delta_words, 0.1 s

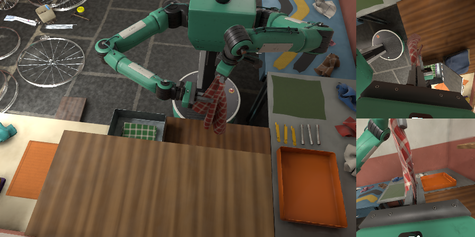R 135 923 584, 98 10 -17, -17 1 -99, 6. L 166 778 584, -7 100 4, -54 -1 -84, 2. Base. Camera 1277, -1 88 47, 100 1 0

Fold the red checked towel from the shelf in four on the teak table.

R left 3 down 21 near 1 tipleft 1 open 2 L right 0 tipaway 0 close 2 B500500500
